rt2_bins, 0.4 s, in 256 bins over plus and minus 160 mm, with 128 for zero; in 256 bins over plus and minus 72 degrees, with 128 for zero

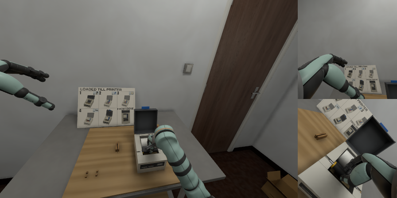R 480 -318 896, 1 2 -100, 94 -34 0, 10, tips 13 30 104, 18 52 105, 4 52 105. L 476 8 1266, 37 -70 -61, -91 -13 -40, 81, tips 13 10 103, 18 -89 104, 3 -89 105. Base. Camera 163 -52 1367, 74 -53 -41, -54 -84 9

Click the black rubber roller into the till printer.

0 128 128 128 128 128 128 196 127 114 132 128 137 131 128 134 130 128 128 128 128 128 128 0 128 128 128 128 128 128 128 128 128 128 128 128
